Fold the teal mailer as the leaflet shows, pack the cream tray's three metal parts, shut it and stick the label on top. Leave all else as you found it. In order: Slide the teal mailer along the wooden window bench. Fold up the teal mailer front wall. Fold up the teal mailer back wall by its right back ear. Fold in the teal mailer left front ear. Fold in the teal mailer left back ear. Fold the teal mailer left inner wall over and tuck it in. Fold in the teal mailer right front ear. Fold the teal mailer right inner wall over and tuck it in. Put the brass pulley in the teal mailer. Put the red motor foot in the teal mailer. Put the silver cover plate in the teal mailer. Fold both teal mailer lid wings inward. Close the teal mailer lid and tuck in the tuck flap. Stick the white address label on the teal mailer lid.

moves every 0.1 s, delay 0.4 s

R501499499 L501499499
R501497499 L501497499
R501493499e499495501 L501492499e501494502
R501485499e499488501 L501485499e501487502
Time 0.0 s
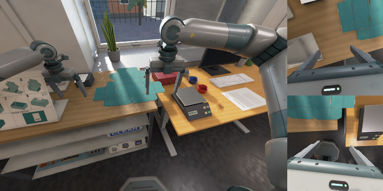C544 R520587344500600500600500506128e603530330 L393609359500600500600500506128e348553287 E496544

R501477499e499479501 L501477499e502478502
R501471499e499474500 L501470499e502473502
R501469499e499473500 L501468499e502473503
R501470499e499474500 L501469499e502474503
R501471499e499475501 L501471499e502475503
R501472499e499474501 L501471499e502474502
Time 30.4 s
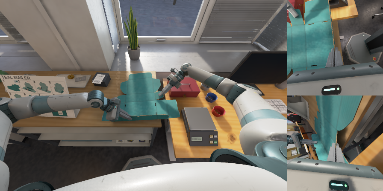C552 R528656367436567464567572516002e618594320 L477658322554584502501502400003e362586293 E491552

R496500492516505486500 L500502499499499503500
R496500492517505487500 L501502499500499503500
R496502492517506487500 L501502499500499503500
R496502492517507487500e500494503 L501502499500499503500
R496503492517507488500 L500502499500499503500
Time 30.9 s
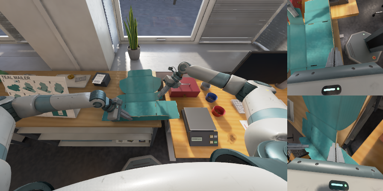C552 R527656365451586483582551525002e623588319 L477659322551586502501502400003e364586295 E491552

R496503492517508489500 L500502499500499503500
R496505491517508490500 L500502499500500503500
R496505491517509491500 L500502499500500503500
R496506491518509491500 L501503499500499503500
R496506492518509492500 L501502499500499503500
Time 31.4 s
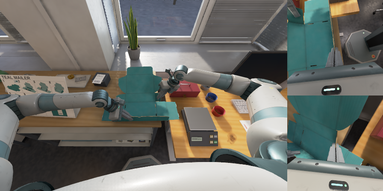C552 R525657362467594509592530525002e624586319 L478660322547588502501501400003e366586297 E491552

R496506492519509493500 L501502500500499503500
R496504492519509493500 L500501500499499502500
R496503492519509494500 L500500500498499502500
R496503492519508495500 L499500500497499502500e505495507
R496504492519508496500e477529498 L499500501496499502500
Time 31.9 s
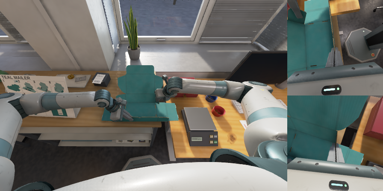C552 R524660359482592535598513517002e619594320 L478661322544590501501501400003e368586299 E491552

R497504492520507496500e478529496
R497505492520506497500e479529493 L499500501496499502500
R498506493520504498500e484528490
R499506493521503499500e488527487
R500507493521501499500e491525486
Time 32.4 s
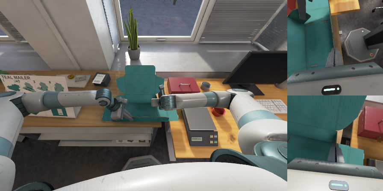C552 R523661356494579561600502506002e610606319 L479661322543590498501498400003e369585301 E491552

R500507493520501500500e493522486
R500505495514500500500e495515490
R500503497
R500501498503500499500 L500500498503500501500
R500501498502500499500 L500500497506500501500
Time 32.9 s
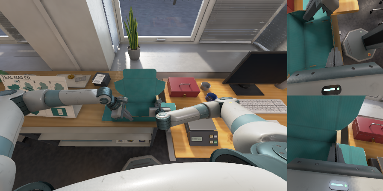C552 R522664353499558582600500501002e605617314 L479662323543590496501495400003e370584301 E491552

R500503498503500499500
R500504498504500500500
hold
hold
hold
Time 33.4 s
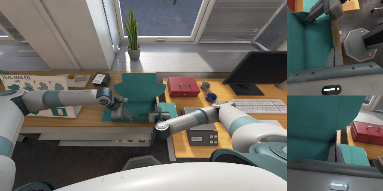C552 R522665352499549587600500501002e604620312 L478662322543590500501499400003e369585300 E491552

hold
L500499499500499501513
hold
hold
L501499499500500500500
L499498499
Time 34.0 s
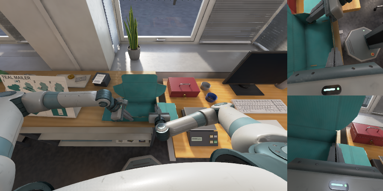C552 R522665352499545589600500501002e604621312 L478662322543590501501501400005e369585301 E491552

L491491499
L480483499
L470475499499500500500
L464472497499500501495
L461474494498497502500
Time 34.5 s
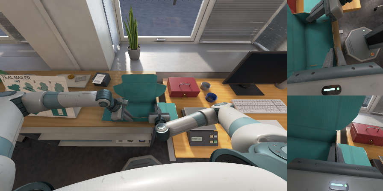C552 R522665352499545589600500501002e603621312 L478661322542591501502501400016e369585300 E491552

L461480490496492503497
L465491487494487505500
L471501485493483507495e486492486
L475508484492481508500
L477512485492479508500
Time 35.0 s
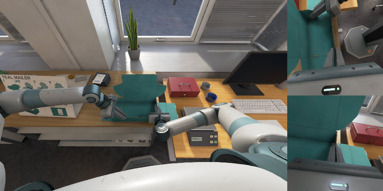C552 R522665352499545589600500501002e604621312 L462651320540592501507498400005e358576292 E491552

L479520490492479508500
L482527495493479508500
L487530502493479508500
L492527507494479507500
L495518512495478507500
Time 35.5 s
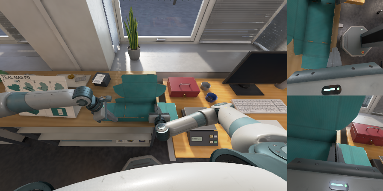C552 R522665352499545589600500501002e604621312 L453654315532595501531490406000e353575287 E491552

L497510517496478508500
L500503521497478508500
L502501523498478508500
L504500524499477507500
L505499522499478507500e520501521
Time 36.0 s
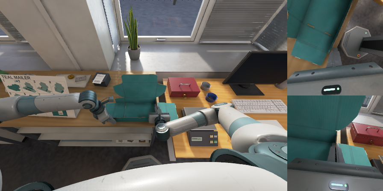C552 R522665352499545589600500501002e604621312 L449664319522598500559487420000e357580289 E491552

R500502499 L504499516500484505500e515499516
hold
hold
hold
hold
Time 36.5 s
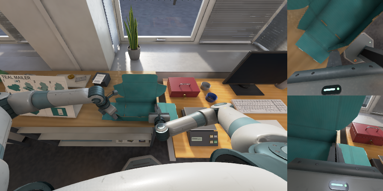C552 R522665352500545589600500500002e603621312 L450664327511599503581492442000e364582297 E491552

L501499500500500500500
hold
hold
L504499504500493502500
L507499509500485503500
L512499513500479503500
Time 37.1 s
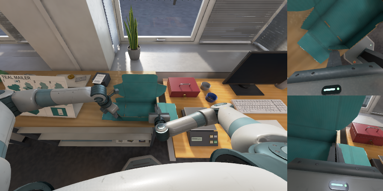C552 R522665352500545589600500500002e603621311 L450664328510599503583493444000e365581298 E491552

L516500514500477502500
L520500513500477500500
L523500510501476499500
L524500507501476499500
L524499504501477499500
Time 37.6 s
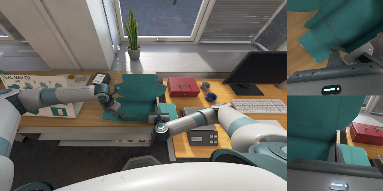C552 R522665352500545589600500500002e603621312 L453664332507600504592496461000e370583302 E491552

L526499500501480498500
L528499495502484498500
L531500487503490499500e523511511
L530499485503495499500
L522498499502498496500
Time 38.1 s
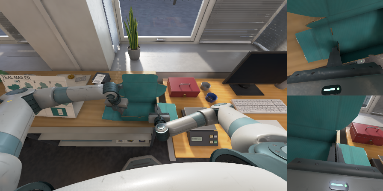C552 R522665352500545589600500500002e603621311 L463664335506600507600495492000e378588306 E491552

L510497519501499492500
L491497537501499487500
L474497544501500483500
L458498540500500481500
L448498532500500482500
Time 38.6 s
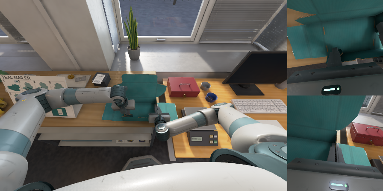C552 R522665352499545589600500501002e603621311 L472664334509599510600491501000e383591309 E491552

L441498523500500484500e450491456
L438498516499501486500
L439498516499501487500
L444498522499501489500
L455499533499500491500
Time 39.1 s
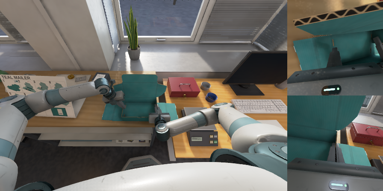C552 R522665352499545589600500501002e604621311 L457664348532594509595468501000e366589295 E491552

L470500543500500493500
L491501543500500493500
L510501536500500491500
L527501521501500490500
L535501506501499490500e513513507
